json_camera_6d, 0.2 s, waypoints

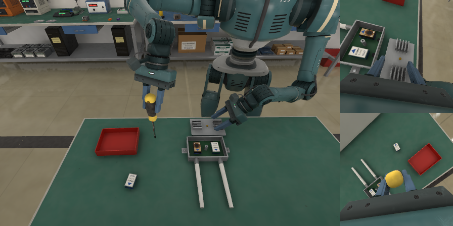R -56 -20 525, -15 90 41, -89 -30 33, 33. L 201 40 739, -69 52 50, 0 -69 72, 60. Base. Camera 591, -1 -73 -69
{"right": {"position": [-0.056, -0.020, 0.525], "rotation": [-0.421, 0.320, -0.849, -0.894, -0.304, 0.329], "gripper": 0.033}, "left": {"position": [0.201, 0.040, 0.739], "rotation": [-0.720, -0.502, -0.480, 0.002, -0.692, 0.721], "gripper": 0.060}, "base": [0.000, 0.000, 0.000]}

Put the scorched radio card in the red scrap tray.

{"right": {"position": [-0.056, -0.020, 0.525], "rotation": [-0.421, 0.320, -0.849, -0.894, -0.303, 0.329], "gripper": 0.000}, "left": {"position": [0.172, 0.060, 0.703], "rotation": [-0.726, -0.497, -0.475, 0.001, -0.691, 0.722], "gripper": 0.060}, "base": [0.000, 0.000, 0.000]}
